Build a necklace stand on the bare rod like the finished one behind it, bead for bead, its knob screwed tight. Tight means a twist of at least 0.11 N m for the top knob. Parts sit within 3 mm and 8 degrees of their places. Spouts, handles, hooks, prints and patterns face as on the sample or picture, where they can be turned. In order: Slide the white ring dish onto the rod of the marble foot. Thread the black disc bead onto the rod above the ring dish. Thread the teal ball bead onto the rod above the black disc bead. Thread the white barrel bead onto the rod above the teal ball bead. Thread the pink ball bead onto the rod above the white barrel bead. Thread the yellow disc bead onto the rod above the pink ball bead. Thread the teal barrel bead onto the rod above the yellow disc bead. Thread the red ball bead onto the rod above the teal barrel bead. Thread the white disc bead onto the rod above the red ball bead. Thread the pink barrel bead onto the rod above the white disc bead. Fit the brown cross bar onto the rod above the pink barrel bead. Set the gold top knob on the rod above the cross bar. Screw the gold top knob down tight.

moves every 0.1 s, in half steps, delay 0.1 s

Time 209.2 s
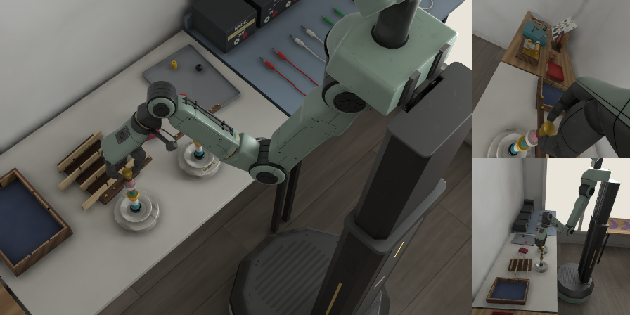C558 R440868465501600500407501463016t519532649i521581651m508553585r487550576e533862469

R502498499m500500502r500499503
R502494499
R500486500
R500476500
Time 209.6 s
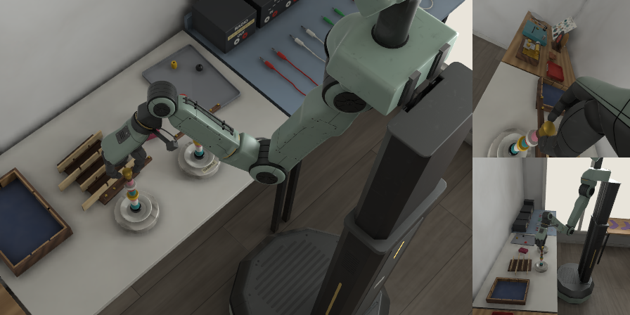C558 R440867464501600500407501463016t519532649i521581650m508553589r487548580e533862469

R500474500
R500474500
R500480500
R500490500
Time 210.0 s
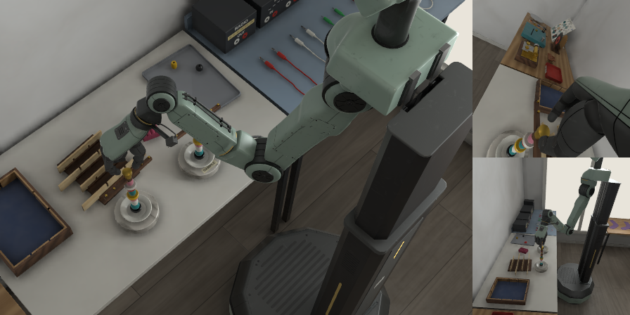C558 R440862464500600500407500463016t519532649i520581650m508553589r487548580e530861469

hold
hold
hold
Rt500497501i500504501m499500503
Rt500486502i501513502m499500517
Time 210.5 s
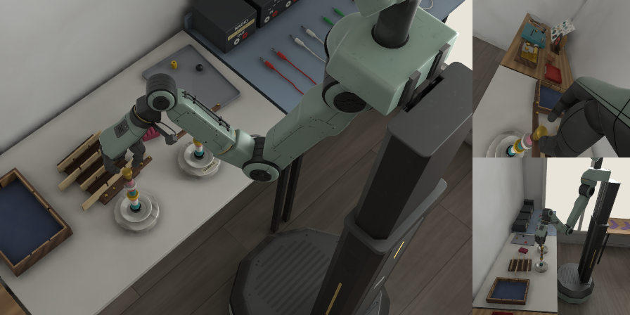C558 R440861464501600500407500463017t519531649i520581650m508553589r487548580e529860470

Rt500473502i505526503m498519545
Rt501468500i508535500m498555554
Rt501471497m501567537
Ri505513497m502542512
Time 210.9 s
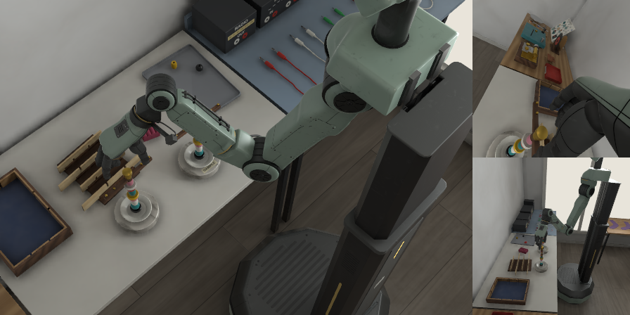C558 R440861464501600500407501463084t520500651i527615652m506589646r487548580e529860470

Rt500491497i503506498m502519500
Ri502503500m501510500
Ri500500501
Ri500500501m500504500
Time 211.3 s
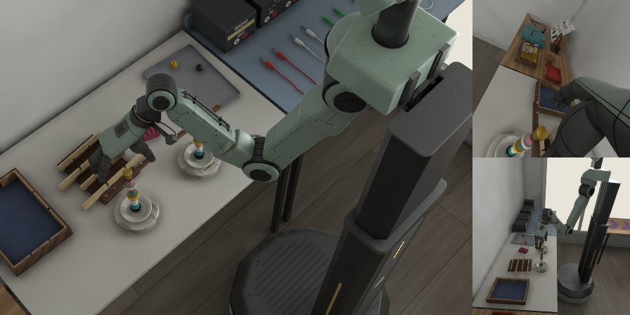C558 R440861464501600500407500463115t520487647i531624649m508624650r487548580e529860470

Ri500501499
Rt500506502i500499500m500499500
Rt500511502i500496500m500496500
R501502502i500493501m500495500
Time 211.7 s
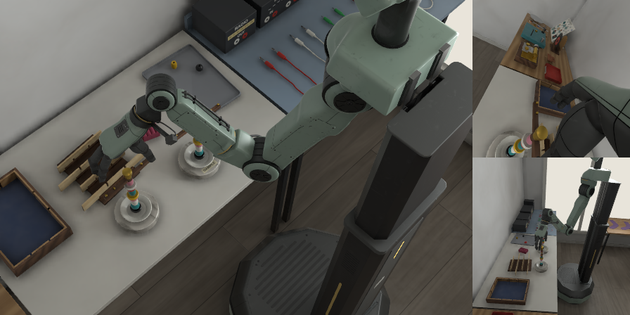C558 R440861464501600500407500463115t520490648i531623650m508625650r487548580e529860470

R501504502m500496500
R500504500t499503500i500495500m500496500
R500504500t499503500m500496500
R500506500t500504500i500496500m500496500
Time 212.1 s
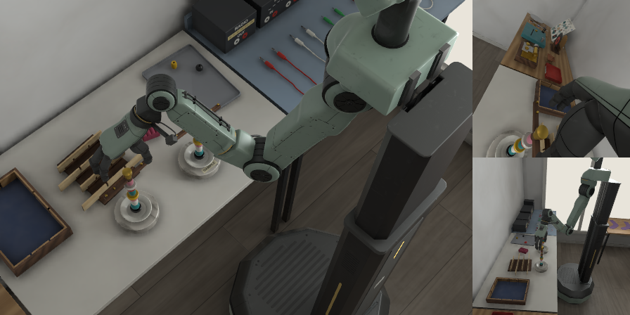C558 R440861465501600500407501463099t519499649i530614650m508619650r487548580e529860470

R503506501i500496500m500496500
R503506501t500503500i500496500m500495500
R501506502t500503500i500496500m500495500
R500506500t500503500i500496500m500495500
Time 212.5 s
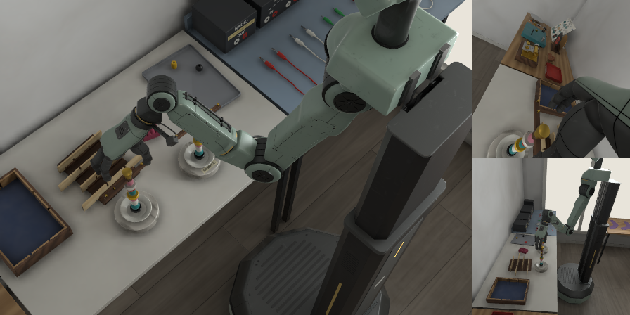C558 R440863465501600500407500463090t520503649i530609650m508613650r487548580e530861469

R500506500t500503500i500496500m500495500
R503506501t500503500i500496500m500495500
R503506501t500503500i500496500m500495500
R500506500t500503500i500496500m500495500
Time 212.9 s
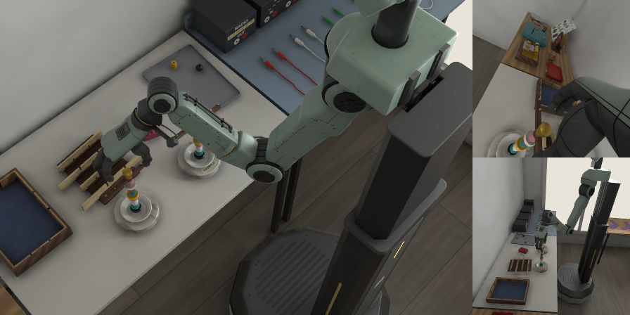C558 R440864465501600500407501463080t520506649i530604650m508607650r487548580e531861469

R500506500t500503500i500496500m500495500
R500508500t500503500i500496500m500495500
R500508500t500504500i500495500m500495500
R500506500i500495500m500495500
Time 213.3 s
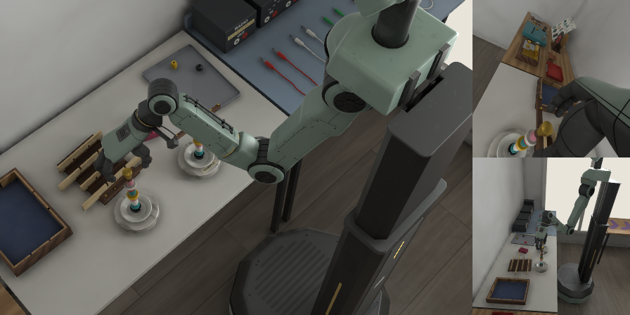C558 R440866465501600500407500463071t520510649i530599650m508600650r487548580e532862469

R500504500t500504500i500495500m500495500
R500506500t500504500i500495500m500495500
R500506500t500504500i500495500m500495500
R500504500t500504500i500495500m500495500
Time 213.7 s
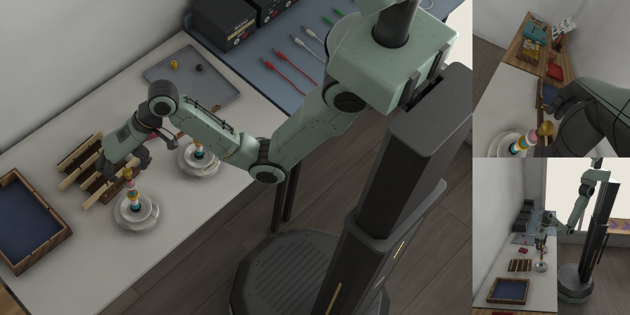C558 R440867465501600500407501463060t520515649i530592650m508594650r487548580e533862469

R500502500t500504500i500495500m500495500
R500502500t500504500i500494500m501495500
R500502500t500505500i500494500m501494500
Rt500505500i500494500m500494500
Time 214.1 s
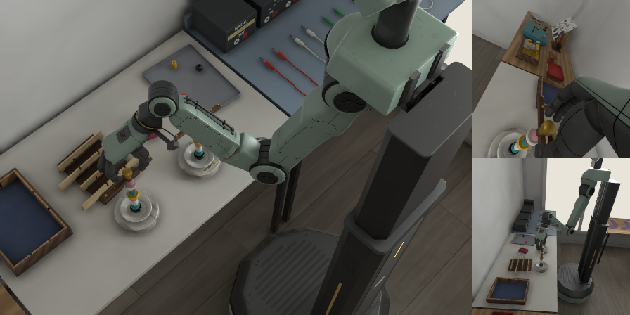C558 R440868465501600500407501463048t520519649i530585650m508587650r487548580e534862469

Rt500505500i500494500m500494500
Rt500505500i500494500m500494500
Rt500505500i500494500m500494500
Rt500506500i500494500m500494500
